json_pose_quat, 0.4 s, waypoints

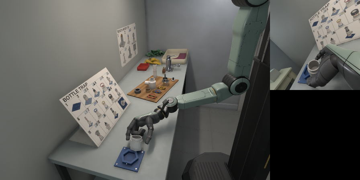R 571 212 54, 24 90 -36, 96 -26 0, 50, tips 19 9 149, 19 104 150, 8 53 90, -14 48 80. Base. Camera 487 779 617, 11 -88 -47, -99 -7 -10
{"arm": {"position": [0.571, 0.212, 0.054], "rotation": [0.345, -0.656, -0.499, -0.449], "gripper": 0.050, "thumb": [0.019, 0.009, 0.149], "index": [0.019, 0.104, 0.150], "middle": [0.008, 0.053, 0.090], "ring": [-0.014, 0.048, 0.080]}, "base": [0.000, 0.000, 0.000]}

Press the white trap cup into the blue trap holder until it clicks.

{"arm": {"position": [0.571, 0.212, 0.050], "rotation": [0.344, -0.657, -0.499, -0.448], "gripper": 0.049, "thumb": [0.019, 0.011, 0.149], "index": [0.019, 0.103, 0.150], "middle": [0.008, 0.053, 0.089], "ring": [-0.014, 0.048, 0.081]}}
